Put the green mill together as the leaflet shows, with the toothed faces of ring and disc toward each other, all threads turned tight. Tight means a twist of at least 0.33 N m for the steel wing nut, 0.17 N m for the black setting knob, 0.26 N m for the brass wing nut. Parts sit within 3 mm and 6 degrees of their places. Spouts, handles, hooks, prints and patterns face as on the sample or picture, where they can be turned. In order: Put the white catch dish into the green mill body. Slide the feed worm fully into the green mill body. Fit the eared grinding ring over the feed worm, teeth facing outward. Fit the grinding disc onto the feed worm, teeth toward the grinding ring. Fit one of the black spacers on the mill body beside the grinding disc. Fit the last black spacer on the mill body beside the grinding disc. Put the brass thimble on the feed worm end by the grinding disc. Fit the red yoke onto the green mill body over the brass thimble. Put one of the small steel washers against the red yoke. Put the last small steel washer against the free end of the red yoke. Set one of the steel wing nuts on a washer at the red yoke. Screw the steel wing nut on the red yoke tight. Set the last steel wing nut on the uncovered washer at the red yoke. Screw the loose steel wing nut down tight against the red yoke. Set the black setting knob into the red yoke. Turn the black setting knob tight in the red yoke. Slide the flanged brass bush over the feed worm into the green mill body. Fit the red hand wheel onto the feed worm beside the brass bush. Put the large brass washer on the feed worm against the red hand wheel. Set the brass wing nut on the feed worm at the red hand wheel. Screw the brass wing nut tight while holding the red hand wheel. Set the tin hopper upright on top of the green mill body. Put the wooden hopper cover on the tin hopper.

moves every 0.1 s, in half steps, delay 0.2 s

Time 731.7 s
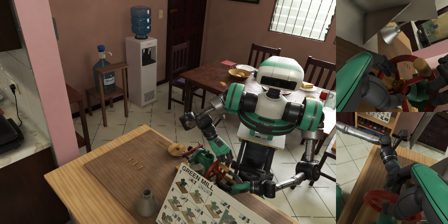C531 R578700473523596515558499419031t515524625i523570626m506570626r490540566l478539559e539699554 L576720463439499579575468558046t515484624i523423625m507423626r490460566l479461560e696726483

Rt500506500i500494500m500494500
Rt500505500i500494500m500494500
Rt500505500i500494500m500494500
Rt500505500i500494500m500494500
Rt500505500i500494500m500494500
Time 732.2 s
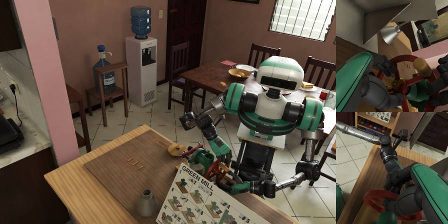C531 R578700473523596515558499419013t515532625i523560626m506560626r490540566l478539559e539699554 L576720463439499579575468558046t515484624i523423625m507423626r490460566l479461560e696726483

Rt500502499i500497499m500499499
Rt501512496i499494498m500495497r500500499
Rt502523491i498490495m500490494r500500497l501501498
Rt503529487i497486494m499487493
R500498500t503528488r500500497l501501497
Ri498486494m499487493r500500497
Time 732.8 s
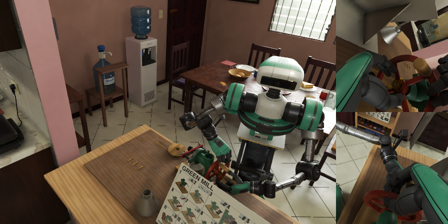C531 R578700473523596515558499419008t515535624i523558625m507558625r490540563l479540557e539699554 L576720463439499579575468558046t515484624i523423625m507423626r490460566l479461560e696726483

Rl500500498
Rr500500497l500500498
hold
Rm498487494r500501497l500501498 L500500500
L498500498498498500500
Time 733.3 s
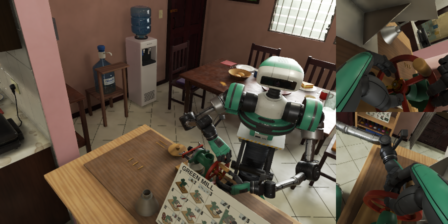C531 R578700473523596515558499419008t515535624i524557625m507558625r490540559l479540554e539699554 L576720463439499579575468558046t515484624i523423625m507423626r490460566l479461560e696726483

Rr500501498l500501498 L496500496498496498500
L494502496496494498500
L494504496496492498500
Rt504527488r499501499l500501499 L498506498498494498500
L500510500500498498500
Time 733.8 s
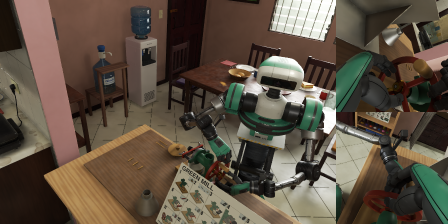C531 R578700473523596515558499419008t515535624i524557625m505558625r490541557l478541552e539699554 L575721462435502576572469562046t515484624i523423625m507423626r490460566l479461560e696726483

L500516500
L498520500
L496520498500500498500
L494516496
L490514492
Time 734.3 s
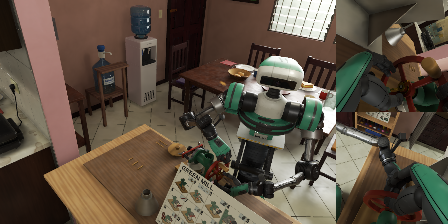C531 R578700473523596515558499419008t515535624i524558625m505558625r490542556l478542551e539699554 L574726461435503576572467562046t515484624i523423625m507423626r490460566l479461560e696727484

L488512491502500500500
L485510489
L483506489500500498500
L483500489500500498500t499497500
L483496489t499495500
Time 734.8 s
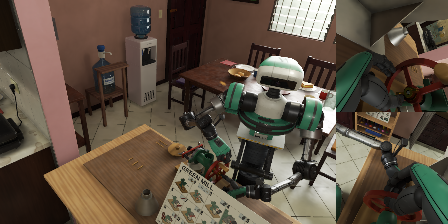C531 R578700473523596515558499419008t515535624i524558625m505558625r490542556l478542551e539699554 L571728459436502576572466561049t516487625i523423625m507423626r490460566l479461560e691726483

L483494489502498498500t499494500
L483488489
L486486491t501493499
L490482492
Rt505527488i497485494r500501499 L494480496500500498500t503495499
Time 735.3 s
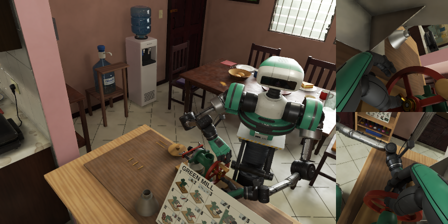C531 R578700473523596515558499419008t515535624i524558625m505558625r490542556l478542551e539699554 L567726456435502576571465561045t512483624i523423625m507423626r490460566l479461560e687723481

L498478498
L502478500502500498500t504498500
L504478504t504500501
L506480508t504502501
L509482512t504504501
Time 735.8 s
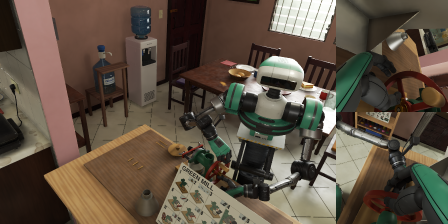C531 R578700473523596515558499419008t515535624i525557625m505558625r490543556l478542551e539699554 L567721456435502576570464561040t514479624i523423625m507423626r490460566l479461560e687722479

L513484513502500498500
L517488513t503505501e522498495
L517494513t501506500e524500497
L517500513t500506500
L517506513500500498500t498505500
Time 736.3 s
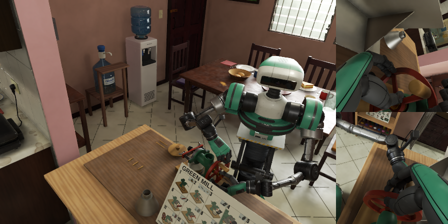C531 R578700473523596515558499419008t515535624i525557625m505558625r490543556l478542551e539699554 L571718459435502576570463561044t519482624i523423625m507423626r490460566l479461560e692722479

L517508513t497504500
L517510511
L514514509502500500500t496503500
Ri496484493m500486493 L510516508
L506518506502502498500t496501500
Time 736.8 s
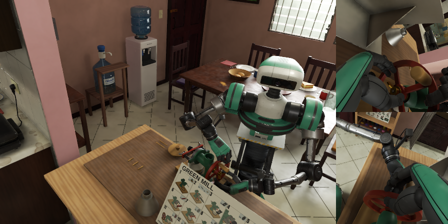C531 R578700473523596515558499419008t515535624i525557625m505558625r490543556l478542551e539699554 L574720461435503576570462561047t517485624i523423625m507423626r490460566l479461560e696724480

L502520504
L500522500t496500500
L498522498
L494520496t496499500
L490516492500498498500t497498500
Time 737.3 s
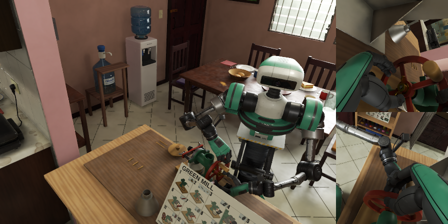C531 R578700473523596515558499419008t515535624i525557625m505558625r490543556l478542551e539699554 L575726462436503577570461560048t515486625i523423625m507423626r490460566l479461560e696725482

L488512491t497497500
L492508494
L496504498500500500500t498495499
Lt499495499
hold
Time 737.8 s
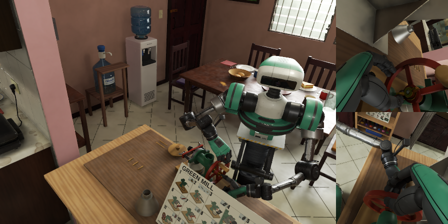C531 R578700473523596515558499419008t515535624i525557625m505558625r490543556l478542551e539699554 L573728461435503576569460560048t514486625i523423625m507423626r490460566l479461560e694725482

hold
Lt500496500
hold
Lt501496500
L494502494
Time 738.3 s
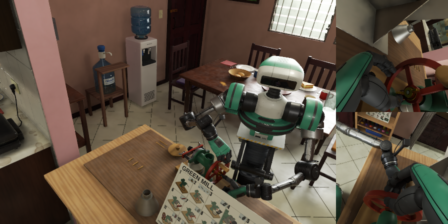C531 R578700473523596515558499419008t515535624i525557625m505558625r490543556l478542551e539699554 L573728461435503576569460560046t514484624i523423625m507423626r490460566l479461560e694725482

L488502491
L483500489502500500500
L483498487502500498500
L483492489t501496499
L484488491
